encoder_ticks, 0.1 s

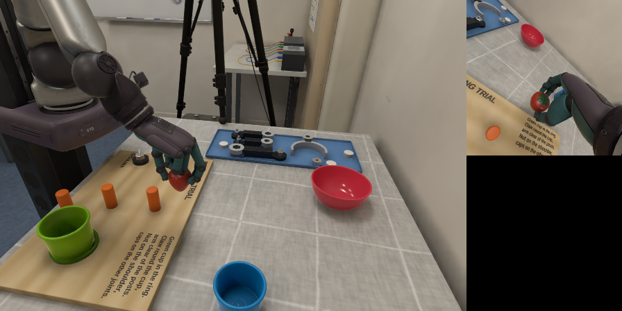R joints 37 20 13 126 73 22 -111, 451 -79 162, 1 0 -100, 94 33 1, 41, tips 15 18 125, 24 75 125, 7 73 125, -10 43 56, -22 42 51. Torso joints 645. Base. Camera 743 -465 498, -35 78 -52, 91 42 1
2464,2275,2199,3480,2882,2294,783,41,15,18,125,24,75,125,7,73,125,-10,43,56,-22,42,51,645,0,0,2048

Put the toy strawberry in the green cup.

2566,2247,2149,3523,2845,2392,690,26,16,31,122,24,67,124,6,68,124,-10,43,56,-21,41,52,645,0,0,2048
